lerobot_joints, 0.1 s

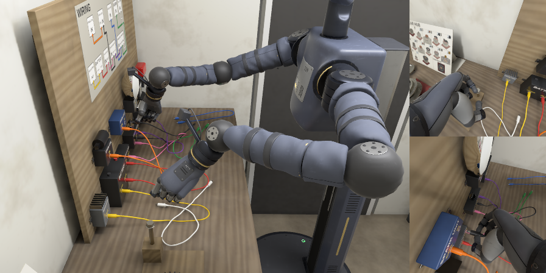R joints 66 11 -60 70 33 -99 149, 684 -78 188, 45 37 -81, -3 -90 -43, 1, tips 17 35 107, 19 56 108, 7 45 63, -10 43 56, -22 42 51. L joints 92 81 -101 121 54 -56 110, 521 339 231, 26 -47 -85, -69 -70 17, 10, tips 17 -29 106, 17 -65 108, 7 -43 74, -10 -40 66, -21 -39 59. Torso joints 754. Base. Camera 417 1005 781, 1 -86 -51, -100 -2 1
{"right_j1.pos": 65.5, "right_j2.pos": 10.8, "right_j3.pos": -60.1, "right_j4.pos": 69.5, "right_j5.pos": 32.9, "right_j6.pos": -99.2, "right_j7.pos": 149.3, "right_grip.pos": 1, "right_thumb_x.pos": 17.1, "right_thumb_y.pos": 34.5, "right_thumb_z.pos": 106.5, "right_index_x.pos": 18.7, "right_index_y.pos": 55.7, "right_index_z.pos": 108.3, "right_middle_x.pos": 6.6, "right_middle_y.pos": 44.8, "right_middle_z.pos": 62.9, "right_ring_x.pos": -9.8, "right_ring_y.pos": 42.9, "right_ring_z.pos": 55.7, "right_little_x.pos": -22.0, "right_little_y.pos": 41.7, "right_little_z.pos": 50.8, "left_j1.pos": 91.5, "left_j2.pos": 81.0, "left_j3.pos": -101.0, "left_j4.pos": 120.9, "left_j5.pos": 53.6, "left_j6.pos": -56.4, "left_j7.pos": 110.2, "left_grip.pos": 11, "left_thumb_x.pos": 17.0, "left_thumb_y.pos": -29.1, "left_thumb_z.pos": 106.5, "left_index_x.pos": 17.4, "left_index_y.pos": -65.1, "left_index_z.pos": 108.1, "left_middle_x.pos": 6.6, "left_middle_y.pos": -43.4, "left_middle_z.pos": 74.1, "left_ring_x.pos": -10.1, "left_ring_y.pos": -40.4, "left_ring_z.pos": 65.8, "left_little_x.pos": -21.1, "left_little_y.pos": -38.7, "left_little_z.pos": 59.3, "t1.pos": 753.7, "forward.pos": 0.0, "left.pos": 0.0, "turn_left.pos": 0.0}

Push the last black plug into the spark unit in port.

{"right_j1.pos": 66.8, "right_j2.pos": 8.3, "right_j3.pos": -59.6, "right_j4.pos": 64.0, "right_j5.pos": 32.7, "right_j6.pos": -99.2, "right_j7.pos": 149.9, "right_grip.pos": 0, "right_thumb_x.pos": 18.0, "right_thumb_y.pos": 40.7, "right_thumb_z.pos": 103.5, "right_index_x.pos": 19.8, "right_index_y.pos": 50.4, "right_index_z.pos": 105.2, "right_middle_x.pos": 6.6, "right_middle_y.pos": 44.5, "right_middle_z.pos": 63.1, "right_ring_x.pos": -9.9, "right_ring_y.pos": 43.2, "right_ring_z.pos": 55.5, "right_little_x.pos": -21.5, "right_little_y.pos": 41.3, "right_little_z.pos": 50.8, "left_j1.pos": 91.6, "left_j2.pos": 81.0, "left_j3.pos": -101.0, "left_j4.pos": 120.9, "left_j5.pos": 53.5, "left_j6.pos": -56.4, "left_j7.pos": 110.2, "left_grip.pos": 11, "left_thumb_x.pos": 17.0, "left_thumb_y.pos": -29.0, "left_thumb_z.pos": 106.5, "left_index_x.pos": 17.3, "left_index_y.pos": -64.8, "left_index_z.pos": 108.1, "left_middle_x.pos": 6.6, "left_middle_y.pos": -43.5, "left_middle_z.pos": 74.3, "left_ring_x.pos": -10.1, "left_ring_y.pos": -40.4, "left_ring_z.pos": 65.1, "left_little_x.pos": -20.8, "left_little_y.pos": -38.8, "left_little_z.pos": 59.4, "t1.pos": 753.7, "forward.pos": 0.0, "left.pos": 0.0, "turn_left.pos": 0.0}
